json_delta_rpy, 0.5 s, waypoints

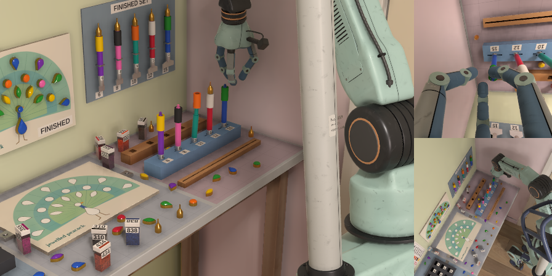R 535 -99 169, 10 -13 -99, 32 94 -9, 20, tips 0 -18 146, 16 9 146, -16 9 146. Camera -739 886 733, 74 -53 -41, -57 -82 2

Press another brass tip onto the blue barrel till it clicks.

{"arm": {"position": {"x": -18.3, "y": -41.1, "z": -83.0}, "rotation": {"roll": 1.7, "pitch": 0.9, "yaw": -16.8}, "grip": 0.16, "thumb": {"thumb_x": 0.0, "thumb_y": -2.1, "thumb_z": 0.7}, "index": {"index_x": 0.6, "index_y": 0.5, "index_z": 0.1}, "middle": {"middle_x": -1.0, "middle_y": 1.0, "middle_z": 1.0}}}
